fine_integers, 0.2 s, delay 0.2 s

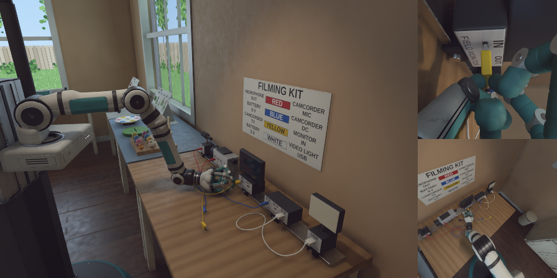R 798 56 57, 95 -30 -4, -23 -81 54, 22, tips 0 24 109, 26 -8 108, 7 5 142, 16 -19 81, -8 -5 142. Base. Camera 625 -966 649, 6 94 -34, 100 -7 -2
79754,5551,5716,19063,2538,16724,2171,0,2374,10901,2608,-816,10805,675,504,14157,1568,-1869,8124,-776,-493,14190,0,0,0

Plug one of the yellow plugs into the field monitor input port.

80481,5987,5788,19063,2537,16728,2141,0,2804,10037,2616,-819,10797,-518,-449,13084,1261,-1724,9298,576,321,13125,7,6,-1
